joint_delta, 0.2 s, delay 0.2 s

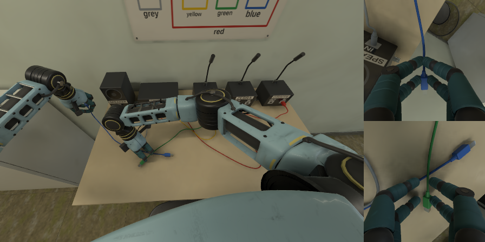R joints 72 -7 -96 67 86 -94 -139, 371 68 22, -26 -18 -95, -78 -54 31, 13, tips 18 -15 131, 19 15 131, -19 17 131, -19 -15 131. L joints 69 41 -67 75 -118 78 136, 633 277 112, 32 3 -95, -26 96 -6, 0, tips 18 2 130, 19 -7 131, -19 -11 130, -19 11 131. Torso joints 651. Base. Head -17 55. Camera 123 -19 580, 54 -17 -82, -29 -96 0

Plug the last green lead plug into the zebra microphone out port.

R498562494624457541563501t500500500i500500499m500500500r500500500 L500500500501500500500500t500472480i500541464m500540469r500459468
